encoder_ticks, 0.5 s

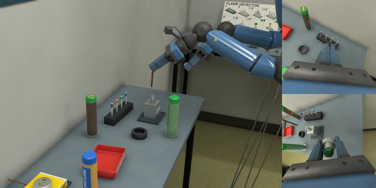R joints -11 -26 130 0 -59 -152, 421 -150 172, 69 14 -71, -16 -93 -33, 37. L joints -29 6 107 -19 -67 -154, 583 8 227, 76 -9 -64, -8 -100 5, 5. Torso joints 819. Camera 691 1225 651, -5 -91 -40, -100 4 3
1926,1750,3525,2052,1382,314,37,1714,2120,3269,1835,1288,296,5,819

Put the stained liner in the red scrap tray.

1927,1751,3525,2052,1380,313,1,1837,2125,3223,1874,1341,445,0,819
